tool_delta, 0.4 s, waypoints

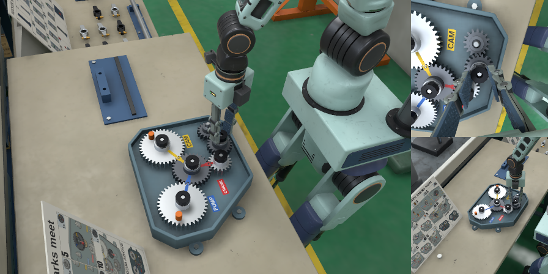R 90 727 653, 0 100 0, 71 -1 70, 31. Base. Camera 828, 5 75 65, 100 -7 0

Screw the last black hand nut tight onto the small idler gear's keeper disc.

R500499500501500500515 B500500500
